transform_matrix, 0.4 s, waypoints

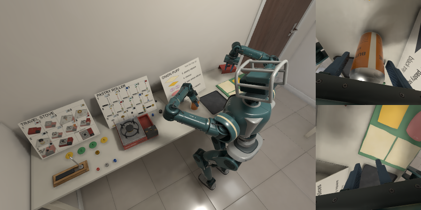R 380 -353 201, 0 0 -100, -92 -39 0, 35. L 387 43 82, -16 -39 -91, 92 -39 0, 87. Base. Camera -129 813 1101, 52 -39 -76, -64 -76 -5
right matrix: 0.388 -0.922 0.001 0.380 -0.921 -0.388 0.004 -0.353 -0.004 -0.003 -1.000 0.201; gripper: 0.035
left matrix: 0.357 0.920 -0.163 0.387 0.833 -0.392 -0.390 0.043 -0.423 0.004 -0.906 0.082; gripper: 0.087
base: 0.000 0.000 0.000

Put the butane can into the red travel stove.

left matrix: 0.229 0.921 -0.316 0.390 0.529 -0.390 -0.753 0.046 -0.817 0.005 -0.577 0.075
base: 0.000 0.000 -0.001
